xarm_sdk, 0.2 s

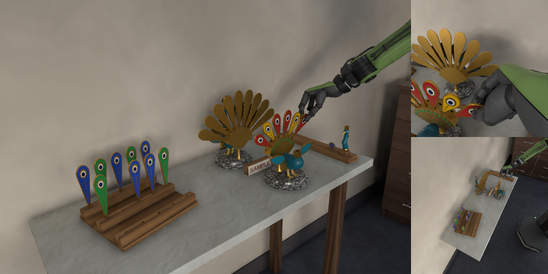R 352 -543 963, 43 34 -84, 66 -75 4, 0, tips 15 39 124, 24 54 125, 7 54 125, -11 40 57. Base. Camera 549 506 1317, 12 -92 -37, -99 -11 -6
arm.set_servo_cartesian([352.2, -543.0, 963.4, 177.2, -33.2, 42.9])
arm.set_gripper_position(0)
arm.move_thumb(15.0, 39.2, 124.2)
arm.move_index(23.6, 53.9, 125.4)
arm.move_middle(6.6, 53.8, 125.5)
arm.move_ring(-10.6, 40.3, 57.2)
base.move(0.0, 0.0, 0.0)

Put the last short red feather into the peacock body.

arm.set_servo_cartesian([354.4, -541.1, 961.1, 176.6, -33.1, 43.2])
arm.move_thumb(16.1, 48.4, 121.2)
arm.move_index(22.7, 49.6, 124.1)
arm.move_middle(6.2, 49.6, 123.6)
arm.move_ring(-10.5, 40.2, 57.3)
